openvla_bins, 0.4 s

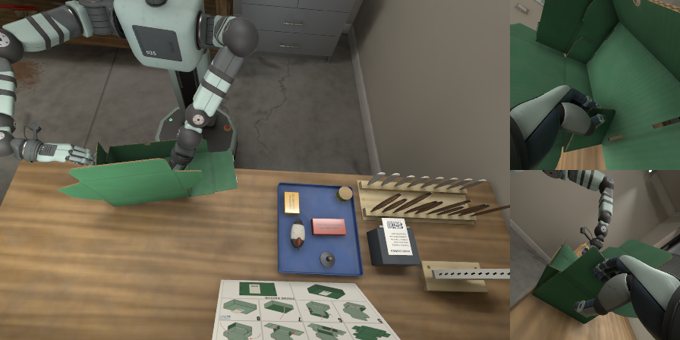R -516 -29 795, 44 38 82, 90 -15 -42, 58, tips 12 4 105, 17 75 105, 3 75 105, -11 75 102. L -265 35 872, 6 53 85, 85 -48 23, 0, tips 15 -34 102, 17 -44 105, 3 -42 103, -10 -39 101. Base. Camera 1687, 7 -41 -91

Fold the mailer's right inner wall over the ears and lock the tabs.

129 122 131 128 129 131 183 128 128 128 129 127 129 128 128 128 128 128 128 129 126 129 127 130 132 0 128 128 128 128 128 128 128 128 128 128 128 128 133 115 134
